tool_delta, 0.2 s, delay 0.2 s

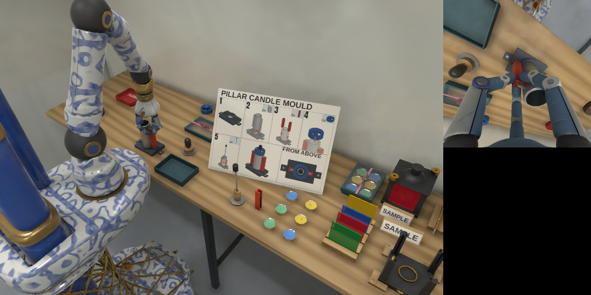R -313 781 1038, -5 100 2, -79 -5 61, 11, tips 0 -12 144, 13 6 146, -14 7 146. Base. Camera 885, -3 65 76, 100 5 0

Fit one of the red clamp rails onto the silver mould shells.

R499499500500500500506t500496500i503502500m496502500 B500500500
